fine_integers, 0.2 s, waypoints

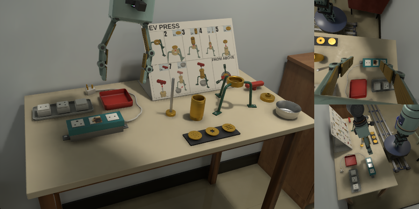R 694 464 200, -26 20 -95, 12 98 18, 110. Camera -90 677 589, 79 -33 -52, -36 -93 4
69429,46365,19965,-1341,-28548,-2766,10951

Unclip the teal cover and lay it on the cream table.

69442,47183,18965,-3215,-27616,-4044,10549
